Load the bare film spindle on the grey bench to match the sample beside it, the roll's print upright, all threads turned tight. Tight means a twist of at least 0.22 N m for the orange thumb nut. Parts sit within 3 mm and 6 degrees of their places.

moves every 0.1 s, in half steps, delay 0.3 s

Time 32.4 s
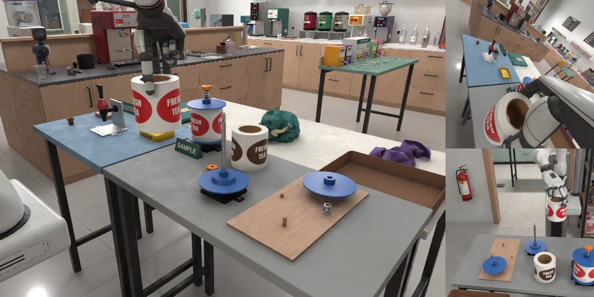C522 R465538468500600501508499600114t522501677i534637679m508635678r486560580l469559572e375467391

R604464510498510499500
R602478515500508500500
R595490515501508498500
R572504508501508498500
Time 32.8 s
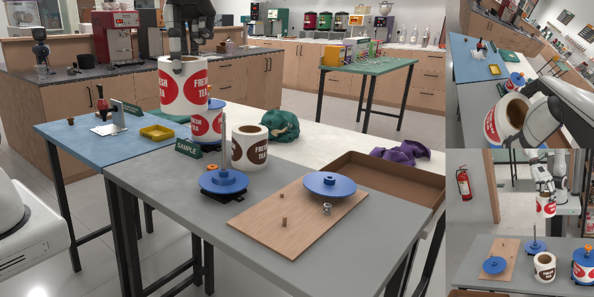C522 R486527466500600500515500599114t522501677i534637679m508636678r486560580l469559572e392467398

R544512498502506496500
R517506496
hold
hold
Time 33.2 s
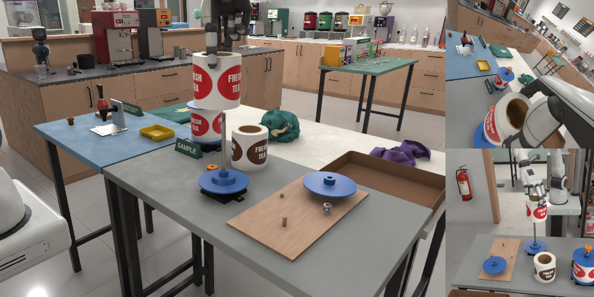C522 R505527468499600499520501598114t522501677i534637679m508636678r486560580l469559572e406471402

R498492499
R498498499
R502514496
R503536497
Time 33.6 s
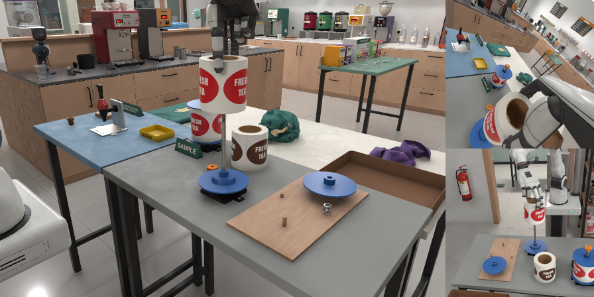C522 R506528468500600500521500598114t522501677i534637679m508635678r486560580l469559572e406471402

R503558497
R499574497
R497580497
R497584497
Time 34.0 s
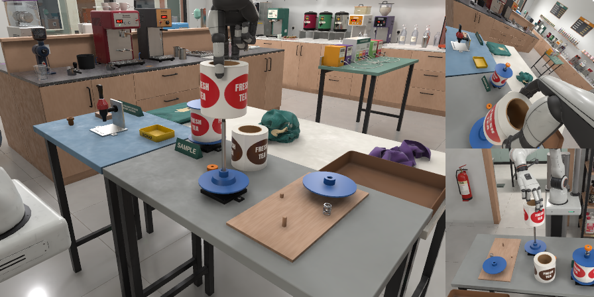C522 R507535468500600500521500598114t522501677i534637679m508636678r486560580l469559572e407471402

R496582498
R496582498
R496580498
R498578499
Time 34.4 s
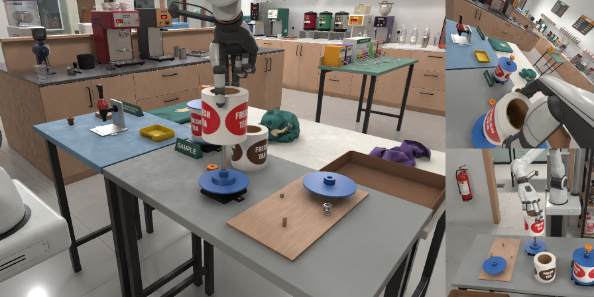C522 R507555467500600500521500598114t522501677i534637679m508636678r486560580l469559572e409471403

R498562499
R496544498
R497528497
R497520497
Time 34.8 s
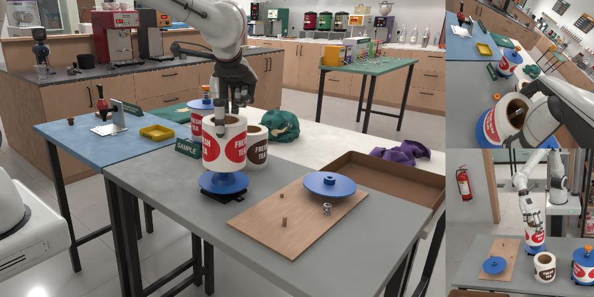C522 R507574468500600500521500598114t522501677i534637679m508636678r486560580l469559572e414473405

R498514499
R498514499
R498506499
hold
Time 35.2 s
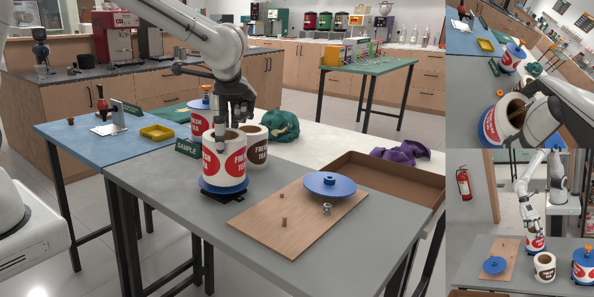C522 R507581467500600500521500598114t522501677i534637679m508636678r486560580l469559572e416474405

hold
R498492499t501543498i498481502m501479499r499501499
hold
hold
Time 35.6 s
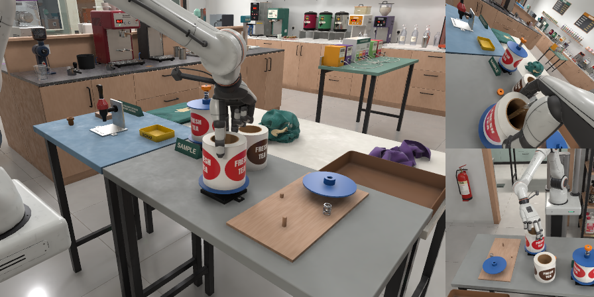C522 R507583467500600500521500598114t522501677i534637679m508635678r486560580l469559572e416474406

hold
R498500499500502500500t500526501i498489502m500487500
R498502499500506500500t500504500i500498500m500498500
R499502497500506500500t500499500i500501500m500501500
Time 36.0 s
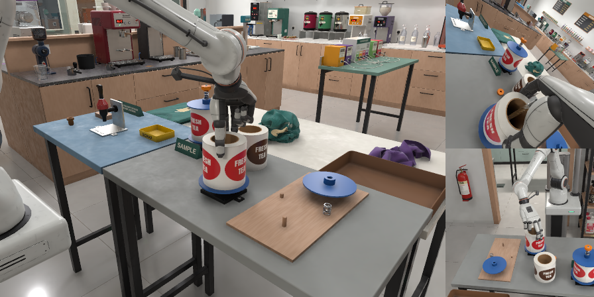C522 R507583467500600500521500598114t522501677i534637679m509636678r485561579l469559572e416474405

R499502497500506500500t500499500i500501500m500501500
R499502497500508500500t500499500i500502500m500502500
R496500498500508500500t500499500i500501501m500502500r501500500l499500500
R496498498500506500500t500492500i499501501m500508500r501498503l500498503
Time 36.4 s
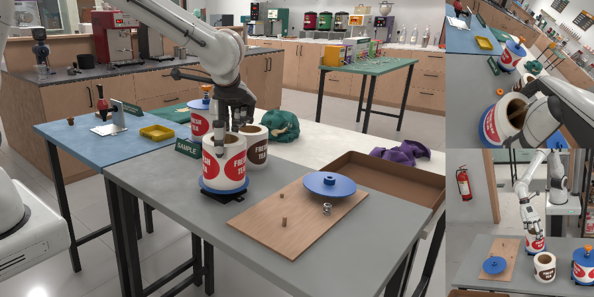C522 R507583467500600500525500597118t522498677i534639679m509637678r485561579l469559572e415474405

R496496498500506500500t500489499i499506498m500510500r501499505l500499505
R499482497t500491499i499507498m500507500r501496507l501498508
R499462497i499508497m500503500r499498509l501499505
R498440499i500503499l501500504
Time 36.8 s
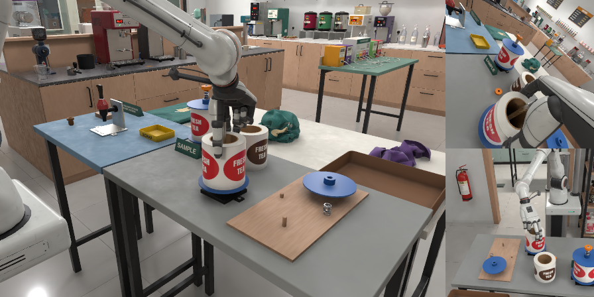C522 R507583467500600500530500595129t521492677i534643679m509643678r486559581l468558574e414473405

R498428499t500499500i500499500r499501505l501500502
R498418499r500500503l500500502
R498418499i500498501l500499502
R498432499
